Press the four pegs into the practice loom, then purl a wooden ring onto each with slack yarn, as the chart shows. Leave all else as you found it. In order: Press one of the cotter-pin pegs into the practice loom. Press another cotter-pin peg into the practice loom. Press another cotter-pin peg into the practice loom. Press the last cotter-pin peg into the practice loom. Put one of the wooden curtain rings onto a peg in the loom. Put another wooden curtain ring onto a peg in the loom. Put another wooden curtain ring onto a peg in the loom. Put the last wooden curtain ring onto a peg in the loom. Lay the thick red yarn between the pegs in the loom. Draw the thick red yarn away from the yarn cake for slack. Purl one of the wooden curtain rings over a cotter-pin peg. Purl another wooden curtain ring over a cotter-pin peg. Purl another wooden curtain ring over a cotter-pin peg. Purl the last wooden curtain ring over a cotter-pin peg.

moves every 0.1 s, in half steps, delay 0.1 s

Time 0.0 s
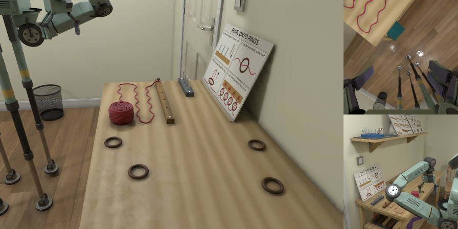C529 R392557508500600498438499422120e412534589

hold
B500499500
B500497501
B499494502
B499491504
B498487505
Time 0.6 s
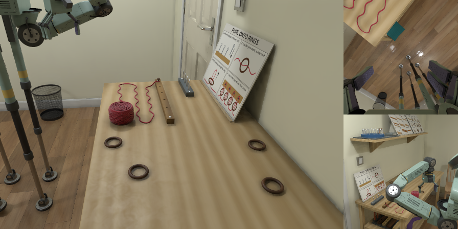C529 R392557507500600498438498422120e412534587

B498484506
B497481507
B497478508
B497475510
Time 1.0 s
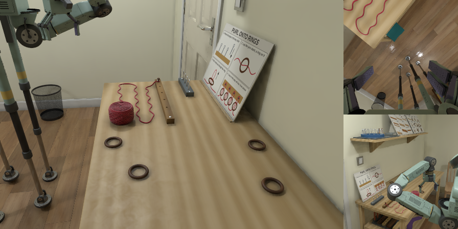C529 R394557502500600498439498420120e412534582

B497473511
B497471511
B496468512
B496465513
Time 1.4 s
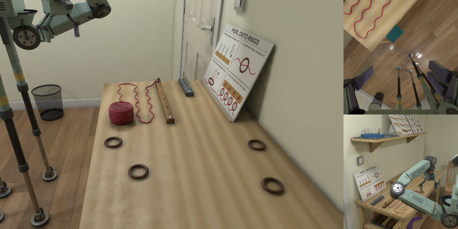C529 R396557494500600498442498419120e412534575

B496462514
B496461514
B495459515
B495458516
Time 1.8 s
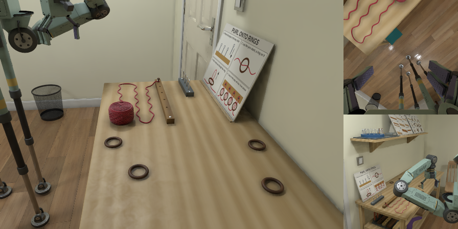C529 R400557485500600498445498417120e413534567

B495457517
B495456517
B495454517
B495453518
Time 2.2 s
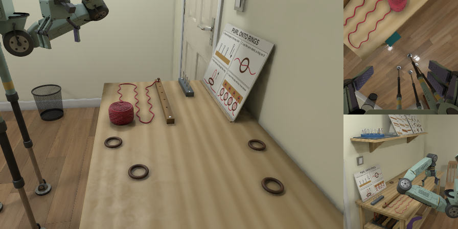C529 R405557471500600498449498414120e414534553

B494451519
B494452518
B494451518
B495452518
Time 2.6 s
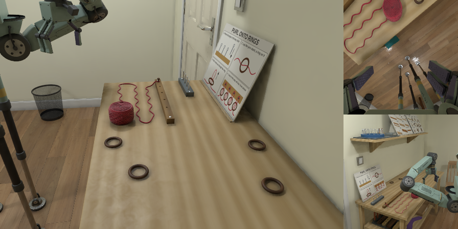C529 R411557458501600498454499411120e416534540

B495451519
B495453518
B494453518
B495454517
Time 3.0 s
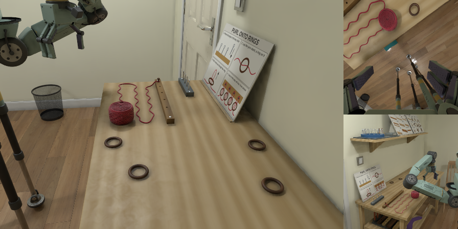C529 R418557447501600498458498409120e418534531

B495454517
B495456517
B495457516
B495459515
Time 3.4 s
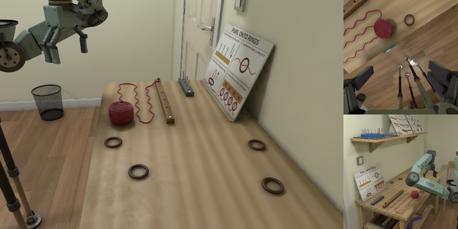C529 R426557434501600498463499407120e422534516

B495462515
B496463515
B496466513
B496468512
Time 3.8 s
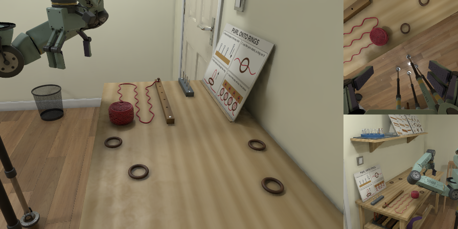C529 R432557425501600498467499406120e425534507

B496470511
B497472510
B497475509
B498478508
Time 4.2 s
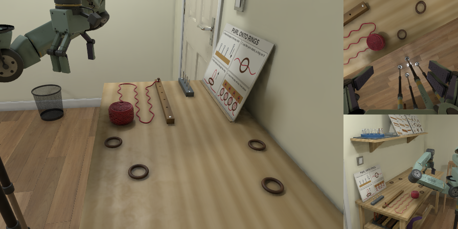C529 R437557417501600498470499405120e427534500

B498482507
B498485506
B498488505
B499490504
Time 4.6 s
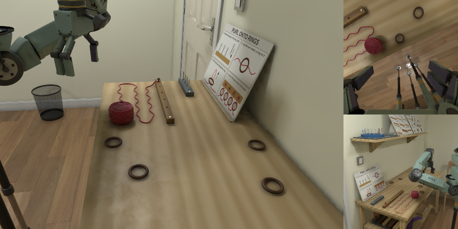C529 R441557413501600498472499404120e429534496

B499493503
hold
hold
hold
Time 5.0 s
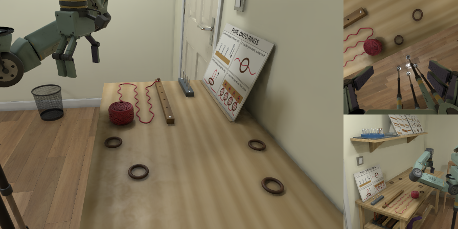C529 R442557412501600498472499404120e429534495

hold
hold
R510494519501496496500e476486517
R526490539500492490500e451476534
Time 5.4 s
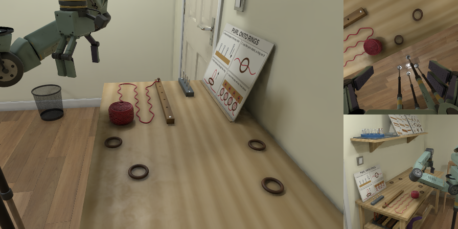C529 R442557412501600498472499404120e429534495

R541482563500486484500e427470549
R550478579501482480500e418476553
R555476591501480478500e425492551
R557476591501480478500e437504543
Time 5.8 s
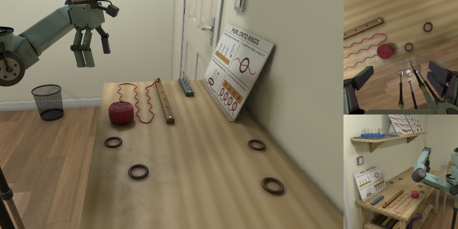C529 R452553428515599500484502401120e413529506

R560474589501480476500e426490536
R556474589501480476500e429490531
R556474589501480476500
R558476589501480478500
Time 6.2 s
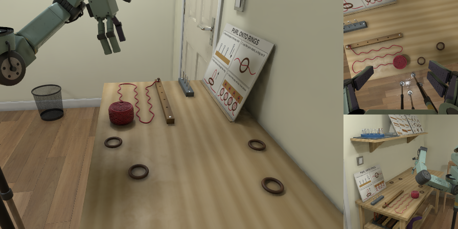C529 R463548447530595503499503400120e400529513

R558476589503480478500
R557474591501478476500
R558474589501480476500
R558476589501480476500
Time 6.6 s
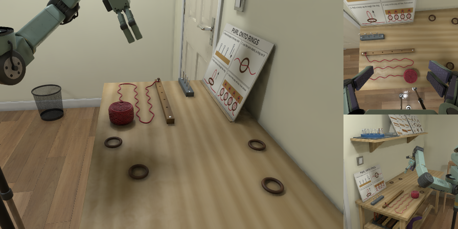C529 R475543465544590509514503401120e393531516

R560474589501480476500e481516512
R554476586501480478500e488516509
R545480572502484480500
R533486553502488484500
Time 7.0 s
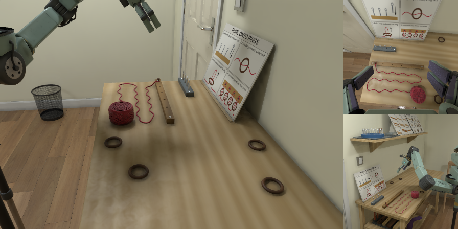C529 R486538483555582516527501404120e389534518

R519492527
R508496510501496496500
hold
R500500498
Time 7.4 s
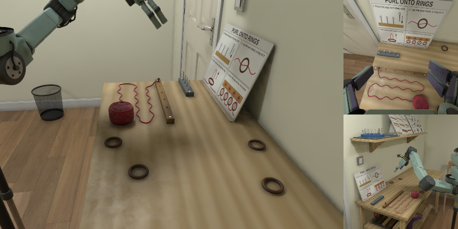C529 R488537486557580518530500405120e389534519

hold
hold
hold
R508514502500492500460
R517528506500484500460
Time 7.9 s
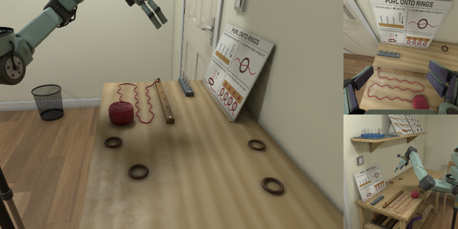C529 R489538486557580520532500405120e389534519

R527544508502474498460
R534554512502466498460
R536560514502464498460
R537562517502462498460
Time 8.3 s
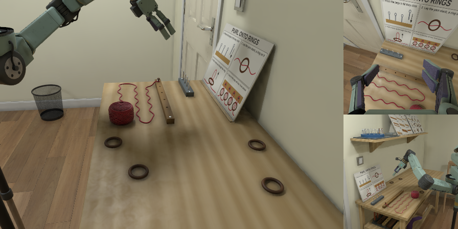C529 R494546488553579530549501413097e392533517

R538562515502462498460
R538560513502462498460e553506481
R536560512502462498460
R538562515500462498461
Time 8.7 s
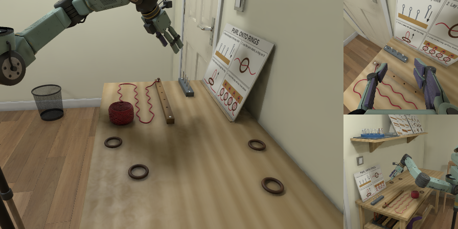C529 R503561492542578546573502432056e404533513

R536562514500462498500
R536560514503462497500
R536560512503462497500
R538562513502462498500
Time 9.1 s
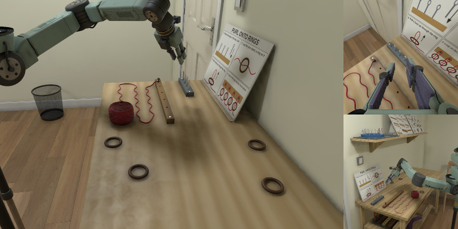C529 R510573495529577557589501454026e416537507

R536562512502462498500
R536562512502462498500
R534560512502464498500
R534560512502466498500e556520451
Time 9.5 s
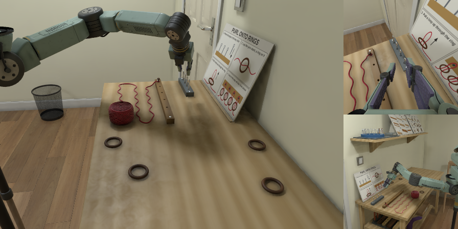C529 R517584497514576563597501477026e426541501

R528548511502470498500e545512455
R523534507500478498500e532514466
R512520503500488498500
R504508501
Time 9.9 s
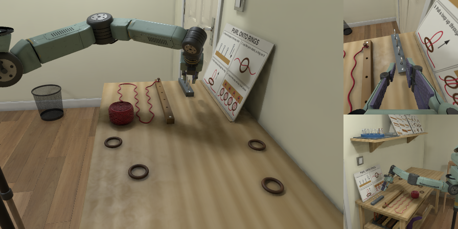C529 R522594499502575566600500496026e437546492

hold
hold
hold
R502512511
R501524521
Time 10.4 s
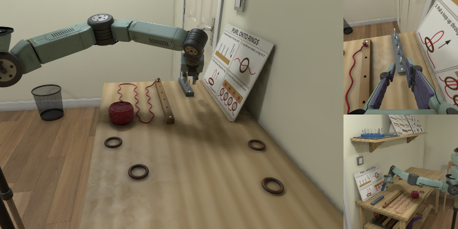C529 R523594499502575566600500496026e437546492

R503536531
R503536531
R502532527
R501524521
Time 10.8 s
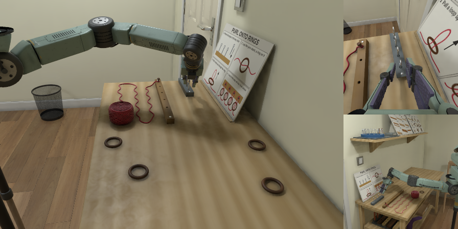C529 R523601505502575566600500496026e436550494

R500514510
R499506504
hold
R500500500500500500474
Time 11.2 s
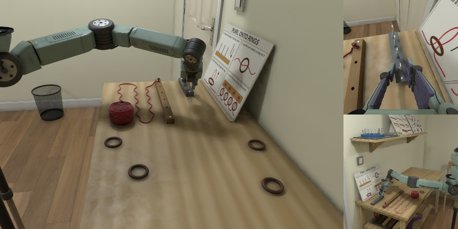C529 R523603507502575566600500496026e436551494

hold
hold
hold
hold
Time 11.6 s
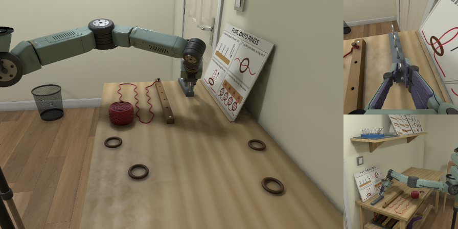C529 R523603507502575566600500496007e436551494

hold
hold
hold
hold
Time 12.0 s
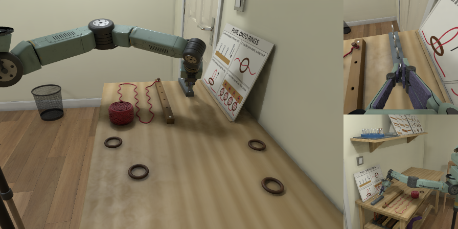C529 R523603507502575566600500496005e436551494

hold
R500480500
R498458502
R481438504498502500500
R459436509500504500500
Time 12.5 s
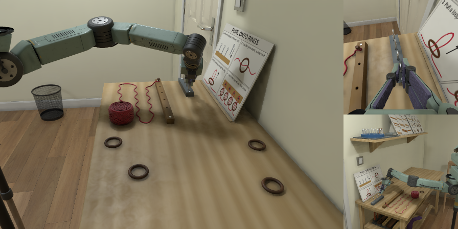C529 R522596507503575566600500496005e434547495

R430458517500506500500
R411484521500508500500
R401500522500508502500
R401502522500508502500
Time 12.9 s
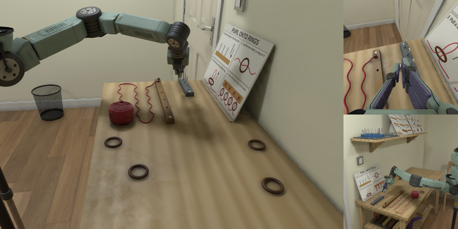C529 R506591511508575566599499490005e418541507

R412512519498506502500
R429524517498504502500
R455538510
R478542505500502502500
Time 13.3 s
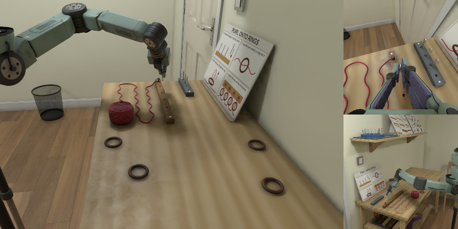C529 R491595514510575565599499486005e405541516

R496530501
hold
hold
hold
R500508500
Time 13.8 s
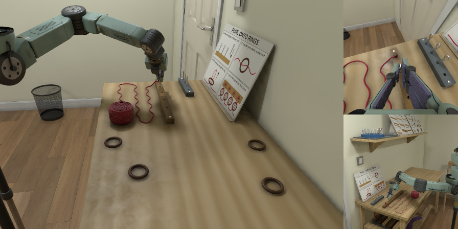C529 R490598514510576565599500485005e404542516

R498516500
hold
R500504500
hold
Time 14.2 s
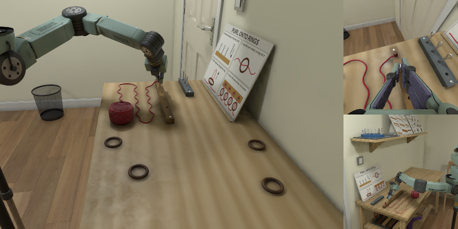C529 R490600514510576565599500485005e404543516

hold
R500514500
R500524500
R500532500
R500528500
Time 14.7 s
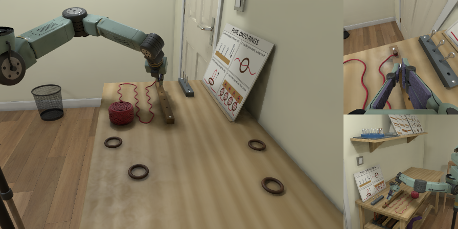C529 R490603514510575565599500485005e405545517

R500530500
hold
hold
R500520502
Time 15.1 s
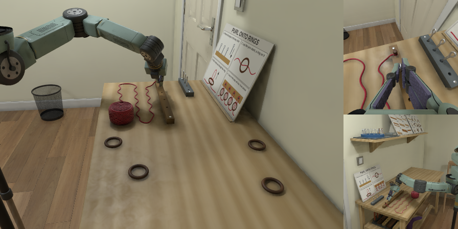C529 R490603514510574566599499486005e405545516

R500510502
R500502500
R500494500
R500492500
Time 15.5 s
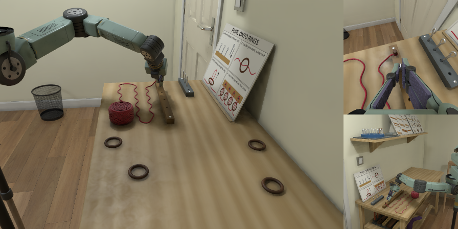C529 R490603514510575565599500485005e405545516

hold
hold
R500496500500500500514
R500498500
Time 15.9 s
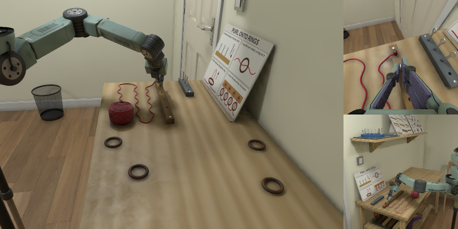C529 R490603514510576565599500485007e405545517

R498502498500500500500
hold
hold
hold
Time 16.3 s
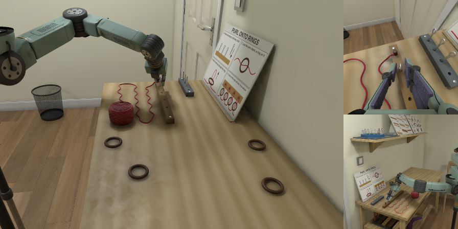C529 R490603514510576565599500485020e405545517

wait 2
R498482483500500500506
R501464467
R523450460500496500500
R553454465500494500500
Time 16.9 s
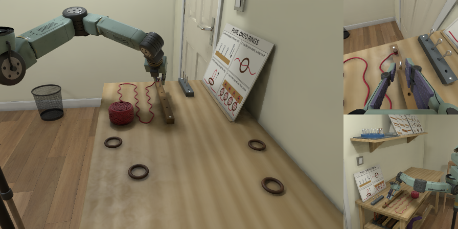C529 R490598510510576565599500485026e408542514

R586472481500492500500
R605492499502490500500
R610506513502488500500
R604514520500490498500
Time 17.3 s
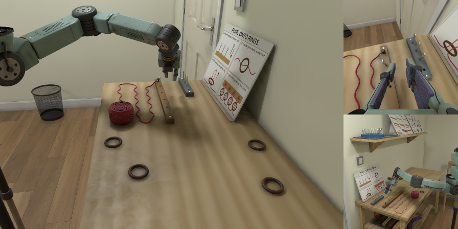C529 R505593507506576565600500491026e420542506

R575528531500494498500
R540544542
R515546542
R505536534
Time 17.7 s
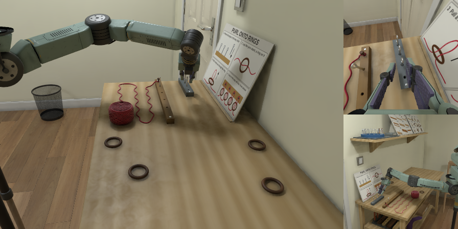C529 R521600514501576565600501497026e433549497

R500520518
R500506508
hold
R500500500500500500474
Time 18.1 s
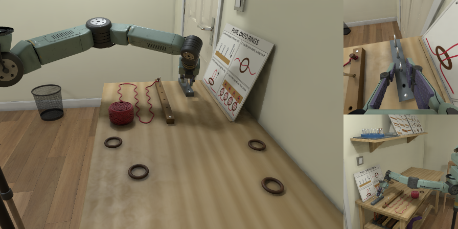C529 R521603517502576565600500496026e432550498

hold
hold
hold
hold
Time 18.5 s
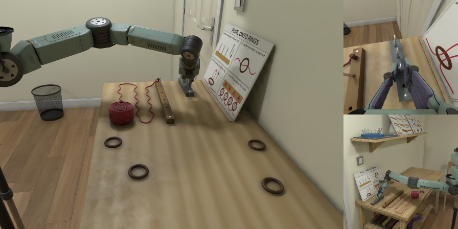C529 R521603517502576565600500496006e432550498

hold
hold
hold
hold
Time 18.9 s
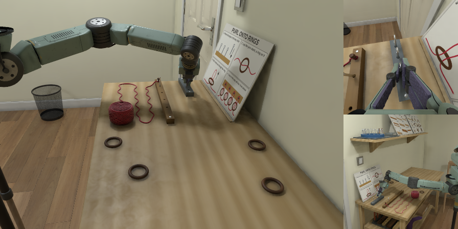C529 R521603517502576565600500496005e432550498

hold
R500480500
R496458499
R482438488500502500500
R463438475500506500500
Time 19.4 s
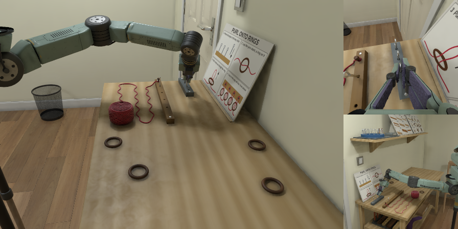C529 R520596516503576565600500496005e431547499

R442458458500508500500
R426484448500510500500
R417498442500510502500
R415502442500510502500
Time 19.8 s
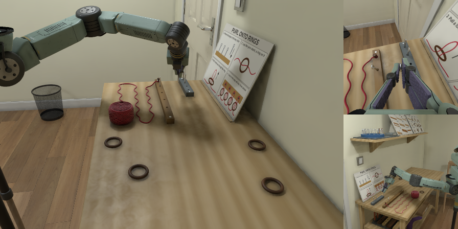C529 R506591506509575566599499488005e420540506

R424512448500508502500
R436524455500508502500
R461538473
R482542488
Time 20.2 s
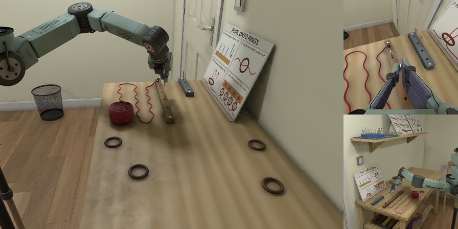C529 R494593498512575565598499482005e414539510

R495532497
hold
hold
hold
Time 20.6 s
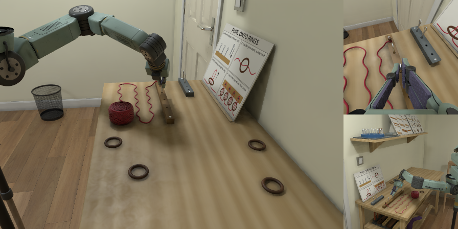C529 R493598497511575565599500483005e414541511

R502508500
R502516500
R500514500
hold
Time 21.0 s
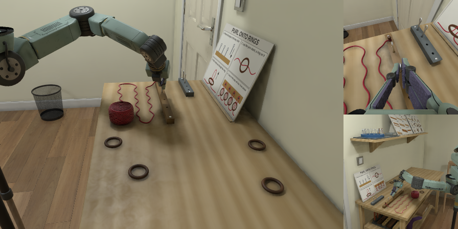C529 R493601497511575565599500483005e414543511

hold
hold
R500512500
R500524500e502500498
R500532500e503490495
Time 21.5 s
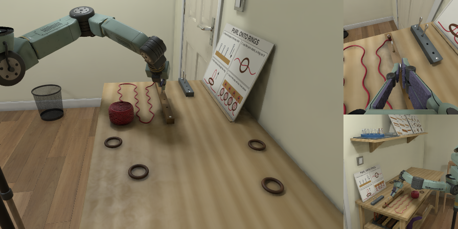C529 R493602497511575565599500483005e414543511

R500528500e503490495
R500530500
hold
hold
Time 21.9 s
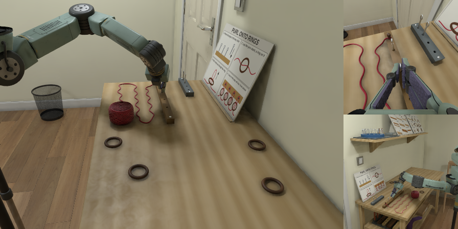C529 R493603497512574566599499483005e415540509

R500520502
R500510502
R500502502
R500494500
